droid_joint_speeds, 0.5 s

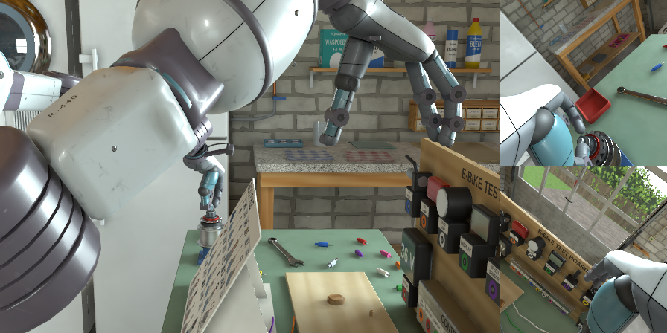R joints 92 61 -44 108 -112 95 -144, 694 -367 473, 0 0 -100, 100 0 0, 119, tips 21 -14 152, 30 130 154, 6 130 155. L joints 84 74 -80 120 45 -98 113, 582 468 141, -2 0 -100, -39 -92 1, 7, tips 22 -38 134, 28 -76 136, 9 -55 79. Torso joints 521. Base. Camera 389 -1052 584, 19 96 -21, 98 -19 1

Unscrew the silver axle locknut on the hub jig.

[0.00, 0.00, 0.00, 0.00, 0.00, 0.00, 0.00, 0.00, 0.000, 0.000, 0.000, 0.000, 0.000, 0.000, 0.000, 0.000, 0.000, -0.03, 0.39, -0.04, 0.00, 0.16, 1.39, -1.72, 0.94, 0.002, -0.004, -0.001, -0.002, 0.000, -0.001, -0.001, 0.004, 0.023, 0.000, 0.000, 0.000, 0.000]
